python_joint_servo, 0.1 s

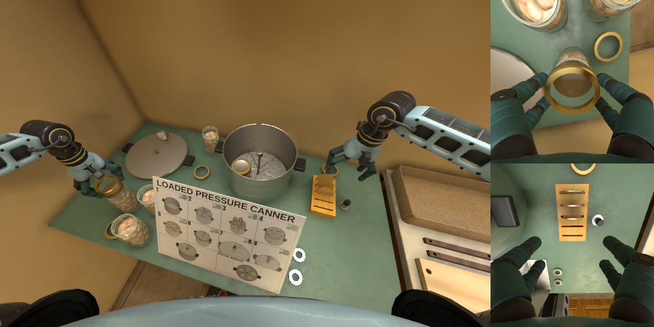R joints 77 69 -81 108 -96 89 -35, 450 -313 224, 0 0 -100, -28 -96 0, 79, tips 18 -47 131, 19 47 131, -19 47 131, -19 -47 131. L joints 95 81 -112 95 -91 73 162, 431 462 167, 0 0 -100, -85 52 0, 60, tips 19 38 131, 19 -38 131, -19 -38 131, -19 39 131. Torso joints 752. Base. Head 0 53. Camera 127 1 683, 60 0 -80, 0 -100 0
right.servo_j([1.342, 1.201, -1.412, 1.883, -1.668, 1.545, -0.614])
right.gripper.move(0.079)
right.move_thumb(0.018, -0.047, 0.131)
right.move_index(0.019, 0.047, 0.131)
right.move_middle(-0.019, 0.047, 0.131)
right.move_ring(-0.019, -0.047, 0.131)
left.servo_j([1.659, 1.413, -1.949, 1.650, -1.580, 1.279, 2.831])
left.gripper.move(0.060)
left.move_thumb(0.019, 0.038, 0.131)
left.move_index(0.019, -0.038, 0.131)
left.move_middle(-0.019, -0.038, 0.131)
left.move_ring(-0.019, 0.039, 0.131)
torso.move(0.752)
base.move(0.000, 0.000, 0.000)
head.move(0.001, 0.924)

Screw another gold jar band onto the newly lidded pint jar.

right.servo_j([1.338, 1.200, -1.414, 1.882, -1.671, 1.540, -0.614])
right.move_thumb(0.018, -0.048, 0.131)
right.move_index(0.019, 0.048, 0.131)
left.servo_j([1.621, 1.386, -1.986, 1.619, -1.581, 1.203, 2.829])
left.gripper.move(0.045)
left.move_thumb(0.019, 0.020, 0.129)
left.move_index(0.020, -0.009, 0.124)
left.move_middle(-0.018, -0.008, 0.124)
left.move_ring(-0.018, 0.009, 0.124)
torso.move(0.754)
head.move(-0.001, 0.924)
